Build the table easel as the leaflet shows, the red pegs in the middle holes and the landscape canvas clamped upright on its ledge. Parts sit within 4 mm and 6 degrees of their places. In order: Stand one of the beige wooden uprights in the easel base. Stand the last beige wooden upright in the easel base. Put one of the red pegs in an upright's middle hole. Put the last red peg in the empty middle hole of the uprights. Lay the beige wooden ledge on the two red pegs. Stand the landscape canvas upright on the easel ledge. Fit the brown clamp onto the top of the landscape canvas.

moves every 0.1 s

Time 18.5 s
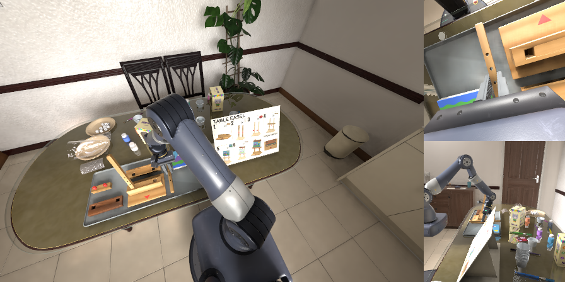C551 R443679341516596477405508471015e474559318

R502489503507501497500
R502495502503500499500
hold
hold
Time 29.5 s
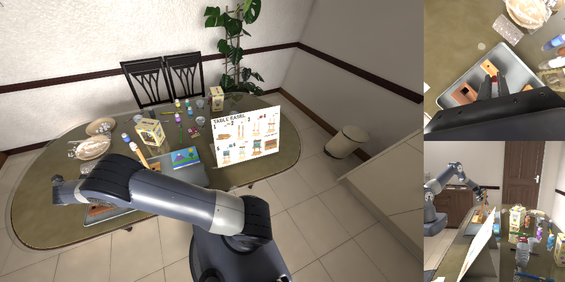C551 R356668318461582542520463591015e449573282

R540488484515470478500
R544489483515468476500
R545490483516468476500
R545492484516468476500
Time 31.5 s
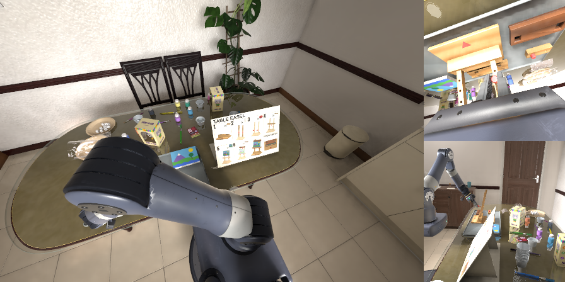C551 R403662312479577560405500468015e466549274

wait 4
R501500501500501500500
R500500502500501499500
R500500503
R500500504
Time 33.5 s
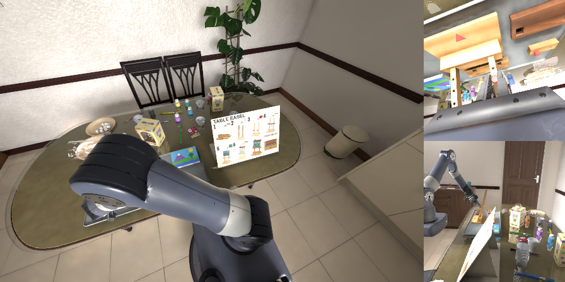C551 R401663319481577560405501469015e464551277

hold
hold
R501500500500500500518
hold
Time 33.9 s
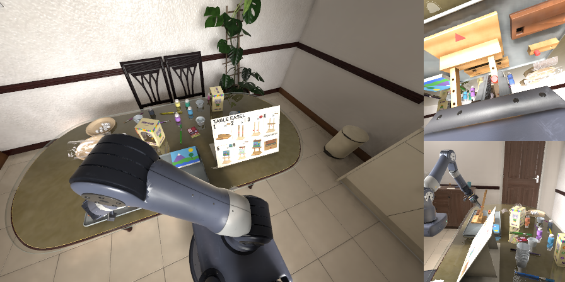C551 R401664319481577561405501469023e463551277

hold
hold
hold
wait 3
R503491494
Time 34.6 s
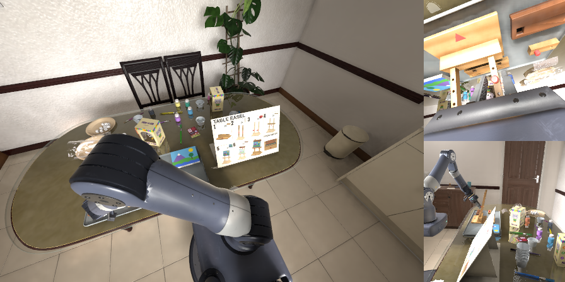C551 R401663318481577560405501469033e463551277

R503481487
R497472482
R487466482
R471465489
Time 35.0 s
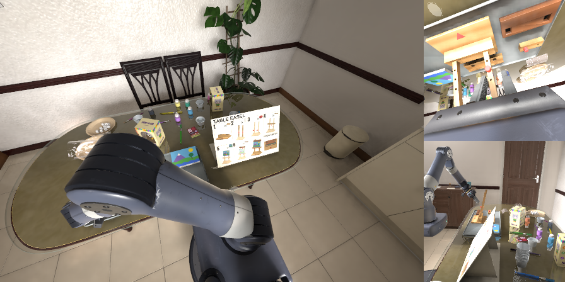C551 R397650311481577561405501469033e468547273

R456470498501500501500
R449485509
R447500519
R451516525
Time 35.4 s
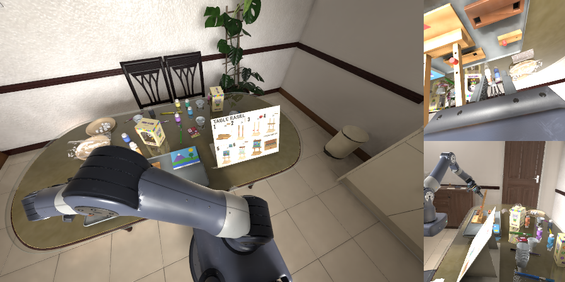C551 R374646317481577561405501469033e460555275

R457529526
R466538524
R474543520
R484541513
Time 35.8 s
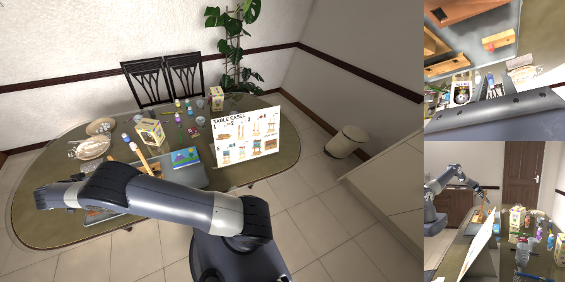C551 R360663326481577561405501469033e446576280

R493536507
R498526502
R500517500
R501509500
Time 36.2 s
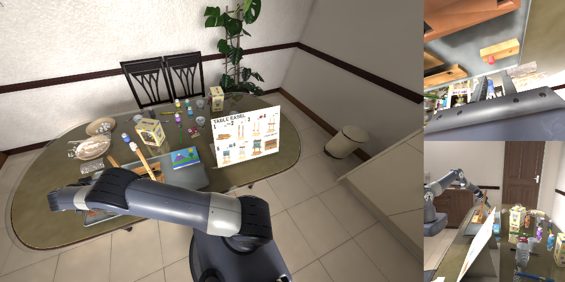C551 R359673327481577561405501469033e443586281

R501504500
R501501500
hold
hold
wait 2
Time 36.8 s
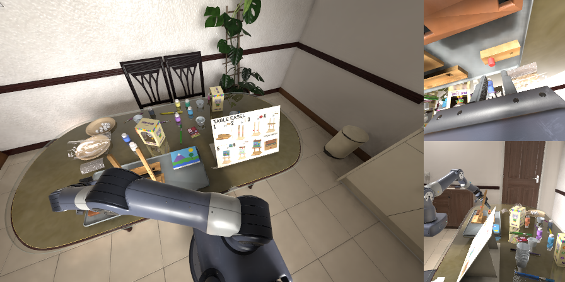C551 R359675327480576561405501469033e442586281

R501509500
R501518500499500500500
R500519500
R500513500500500500468
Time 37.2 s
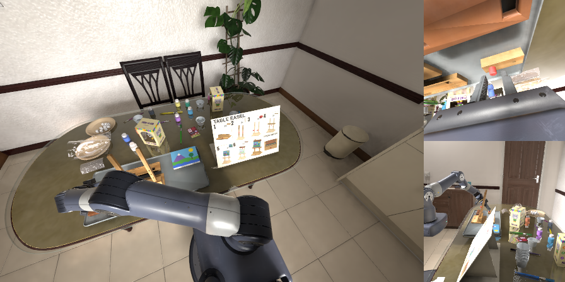C551 R358681327480577561405500469032e441591282

R502508500
R501503500
hold
hold
hold
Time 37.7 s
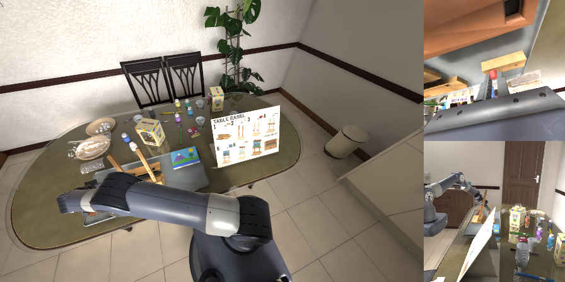C551 R358683327481577561405501469015e440592282

R501490500
R502480500500501500500
R505471498501506503500
R509470496502510504500
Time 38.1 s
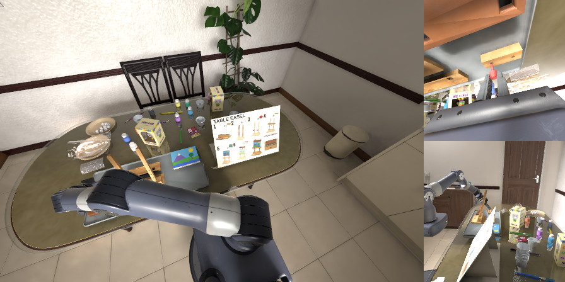C551 R359676327481576562404499472014e442587281

R508476496502508503500
R506487497502505502500
R504495499
hold
